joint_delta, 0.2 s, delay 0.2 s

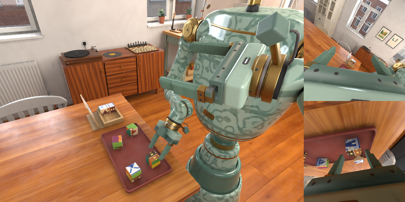R joints 15 18 -61 116 20 -103 90, 365 -50 71, 58 5 -81, -9 100 -1, 64. L joints 44 59 -17 127 -83 49 -15, 429 145 533, 38 -92 -7, -87 -39 30, 110. Torso joints 395. Base. Camera 638 394 649, -42 -74 -53, -87 49 0

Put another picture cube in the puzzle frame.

R502507483455468560501496 B500500500
